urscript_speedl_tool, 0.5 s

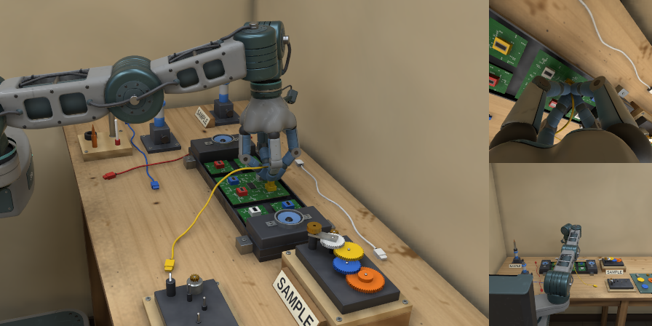R 64 519 997, 8 99 -11, 20 -12 -97, 2, tips 0 -12 153, 12 0 154, 0 9 152, -7 0 152. Base. Camera 1359, 1 45 90, 100 -3 0

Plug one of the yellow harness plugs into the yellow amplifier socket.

speedl(in_tool([0.001, 0.002, -0.018, 0.00, 0.00, 0.00]), a=5)
rq_move(254)
set_thumb([0.000, -0.037, 0.021])
set_index([0.046, 0.000, 0.038])
set_middle([0.000, 0.044, 0.035])
set_ring([-0.047, 0.000, 0.035])
set_base([0.000, 0.000, 0.000])
